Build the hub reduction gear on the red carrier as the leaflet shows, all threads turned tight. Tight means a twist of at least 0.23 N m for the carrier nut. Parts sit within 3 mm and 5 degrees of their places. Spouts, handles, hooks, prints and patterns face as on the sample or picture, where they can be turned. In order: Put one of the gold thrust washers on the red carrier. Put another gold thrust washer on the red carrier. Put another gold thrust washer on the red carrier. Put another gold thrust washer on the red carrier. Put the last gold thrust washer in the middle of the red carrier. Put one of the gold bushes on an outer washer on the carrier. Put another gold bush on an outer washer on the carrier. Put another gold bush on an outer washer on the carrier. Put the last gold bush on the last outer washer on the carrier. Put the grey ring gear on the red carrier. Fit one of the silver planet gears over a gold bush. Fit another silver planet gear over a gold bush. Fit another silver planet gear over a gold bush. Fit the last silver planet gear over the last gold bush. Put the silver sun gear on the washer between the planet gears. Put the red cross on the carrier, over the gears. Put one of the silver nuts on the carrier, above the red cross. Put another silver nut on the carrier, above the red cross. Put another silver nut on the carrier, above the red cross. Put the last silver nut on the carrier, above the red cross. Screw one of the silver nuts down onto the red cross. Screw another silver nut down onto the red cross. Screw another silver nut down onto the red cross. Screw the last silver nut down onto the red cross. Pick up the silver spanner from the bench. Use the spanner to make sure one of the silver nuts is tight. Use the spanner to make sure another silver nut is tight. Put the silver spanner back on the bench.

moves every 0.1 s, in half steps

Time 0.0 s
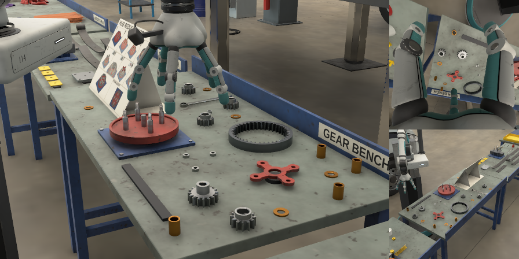C521 R491567478500600500517500599158t500410647i585472647m553573647r447573647l415472647e419438506

R497498499
Ri502499499l498499499
Ri510497495l490497495
Ri519494489l481494489
Ri518494489l482494489
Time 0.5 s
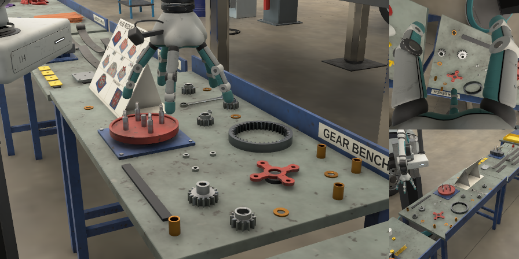C521 R491567478500600500517500599158t500410647i598468640m553573647r447573647l402468640e419438506

Ri516495489l484495489
Ri512496491l488496491
Ri507498494l493498494
Ri504499496l496499496
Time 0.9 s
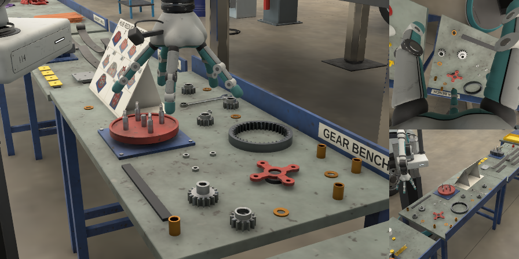C521 R491567478500600500517500599158t500410647i611464631m553573647r447573647l389464631e419438506

hold
B503503500
B512510500
B524520500
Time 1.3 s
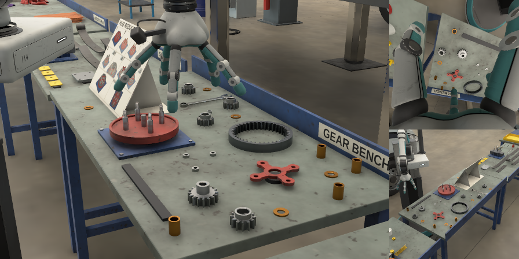C521 R494566480500600500517500599158t500410647i612464629m553573647r447573647l388464629e421438508

B535528500
B541533500
B542534500
B538532500
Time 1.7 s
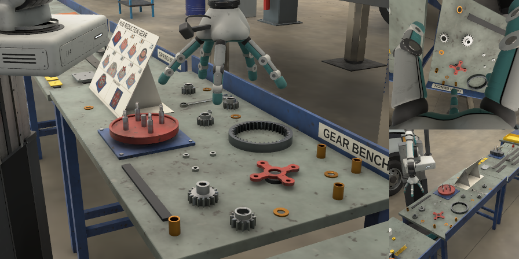C521 R515567492500600500517500599158t500410647i613464629m553573647r447573647l387464629e440438518

B531526500
B521517501
B509507501
hold
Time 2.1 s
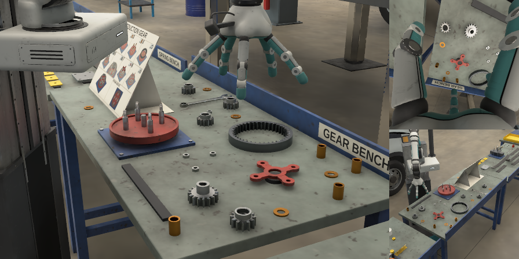C521 R523567497499600500517500599158t500410647i613464629m553573647r447573647l387464629e450437525

hold
hold
hold
hold
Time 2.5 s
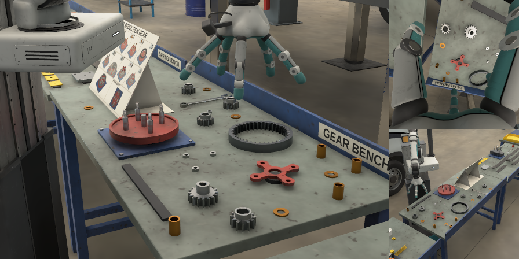C521 R522567496500600500517500599158t500410647i613464629m553573647r447573647l387464629e450438524

hold
hold
hold
R507508505t500503500m498498500r502498500
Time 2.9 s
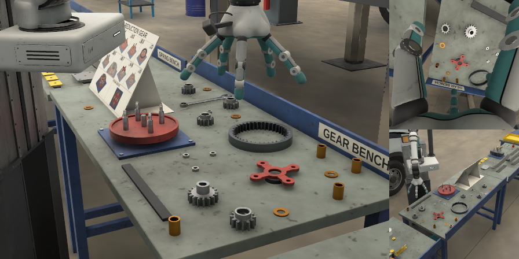C521 R523567497500600500517500599158t500410647i613464629m553573647r447573647l387464629e450438524

R518520513500502500500t500507500m496495500r504495500
R526528518500516500500t500510500m495492500r505492500
R528530521500532500500t500510500m494491500r506491500
R531536524500550500500t500509500m494491500r506491500
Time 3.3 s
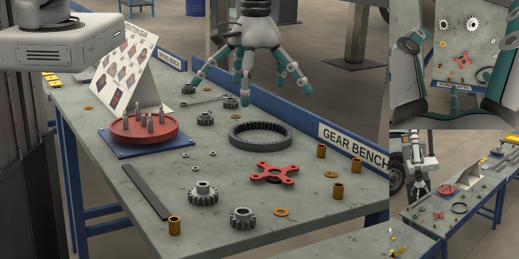C521 R528572500499600500528500596144t500420647i613464629m547565647r453565647l387464629e457441524

R535542526499562498500t500507500m494492500r506492500
R538542527499568498500t500505500m494491500r506491500
R538540527502570499500t500505500m493491500r507491500
R534538525502570499500t500506500m493491500r507491500
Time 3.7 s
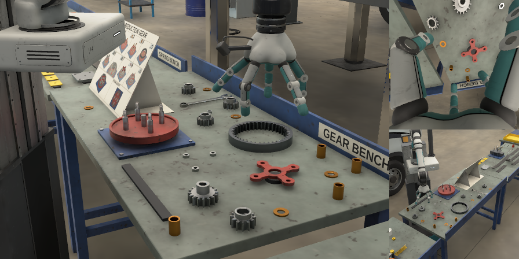C521 R537583507499600500575500566118t500429647i613464629m539553647r461553647l387464629e467447524

R531538524499570498500t500507500m493491500r507491500
R531536524499570498500t500508500m494491500r506491500
R531536524502570499500t500508500m493491500r507491500
R532536521502570499500t500508500m493491500r507491500
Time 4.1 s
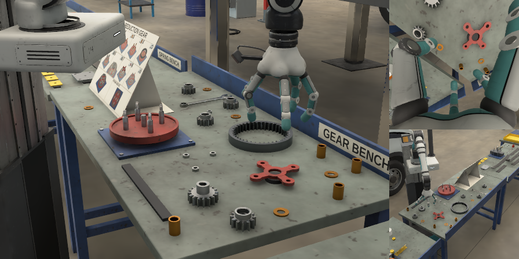C521 R545591512499600500598501520095t500439647i613464629m531543647r469543647l387464629e476453525

R530534522499570498500t500508500m493490498r507490498
R530534522499570498500t500508500m493490494r507490494
R530534522500570500500t500509500m493490490r507490490
R530534522502570499500t500510500m494491488r506491488
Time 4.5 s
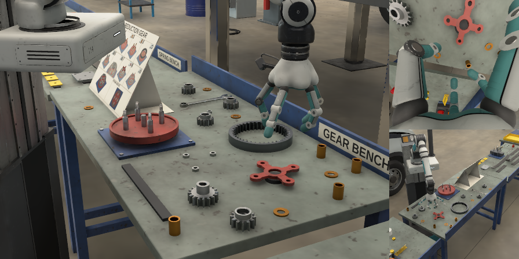C521 R552599517499600500595501468067t500449647i613464629m522530640r478530640l387464629e483460527

R529532520501570497500t500511496m494492491r506492491
R529532520499570498500t500512492m498497495r502497495
R530534522500570500500t500511489m498498498r502498498
R530536522502572499500t500511489
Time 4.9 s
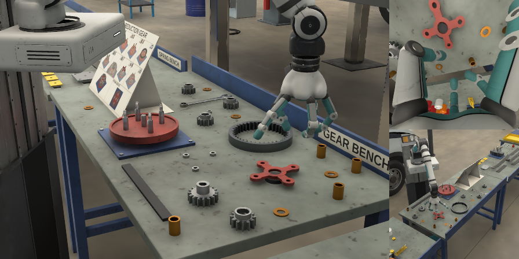C521 R558606521499600500571500429050t500462640i613464629m518525633r482525633l387464629e490468529

R530534522501572497500t500505495m499499500r501499500
R531534524499570498500t500502497
R531536524500570500500t500501499
R533538523502570499500t500502499
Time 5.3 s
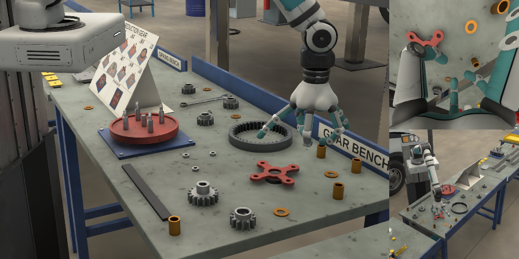C521 R567615527499600500519500402045t500468633i613464629m517524633r483524633l387464629e496477531

R533538523501570497500t500501500i500500501m499498499r501498499l500500501
R534538525499570498500m500499500r500499500
R535538526500568500500
R535540526502564499500t500502498i497501502m499498499r501498499l503501502
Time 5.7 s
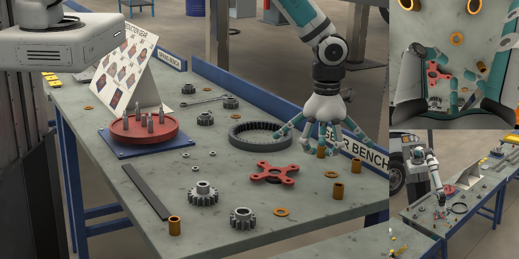C521 R575624533499600500468500405043t500469633i613464629m517523632r483523632l387463629e501488534

R536538524501558497500t500505497i495501504m497497498r503497498l505501504
R529532520499544498500t500500499i501500499m500501500r500501500l499500499
R526528518499528498500t500500501
R519522514
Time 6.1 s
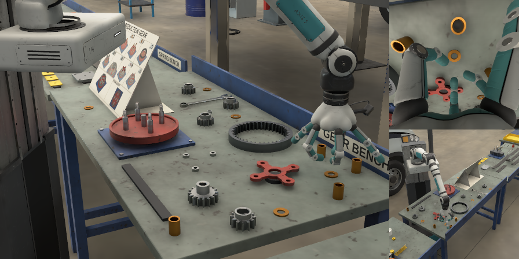C521 R582631537500600500442500418041t500470632i612464630m516523632r483523632l388464630e504500537

R512516509
R506506503502500499500
hold
R499496498
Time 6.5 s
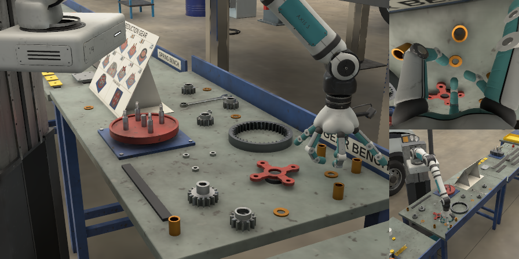C521 R583633538500600500442500418042t500471633i613464629m517524632r483524632l387464629e505504538

hold
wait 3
R496496497
hold
R498496496
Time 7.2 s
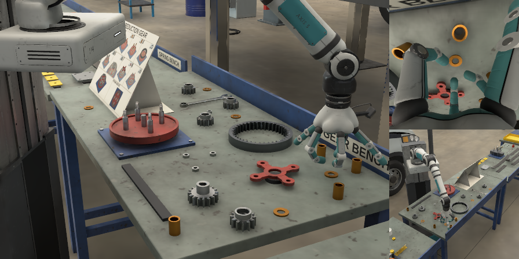C521 R583632538500600500442500418042t500471633i613464629m517524632r483524632l387464629e505503538

hold
hold
R497498499
R497502499
R496506497
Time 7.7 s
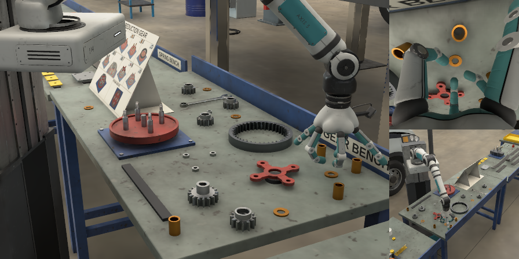C521 R583633538500600500442500418042t500471633i613464629m517524632r483524632l387464629e505504537

R495510496
R497510495
R498510496
R496510497
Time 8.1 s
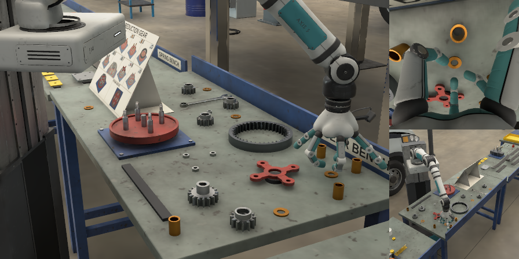C521 R583635538500600500442500418042t500471633i613464629m517524632r483524632l387464629e505506537

R496510497
R498508496
R498508496
R496508497
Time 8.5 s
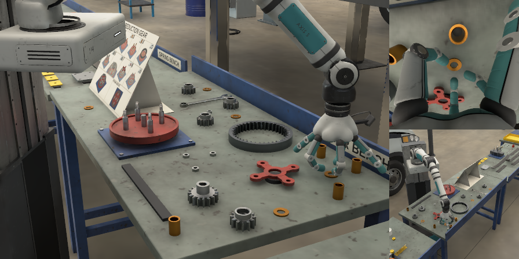C521 R583638537500600500442500418042t500471633i613464629m517524632r483524632l387464629e506508537

R497510499
R497510499
R497508499
R497506499
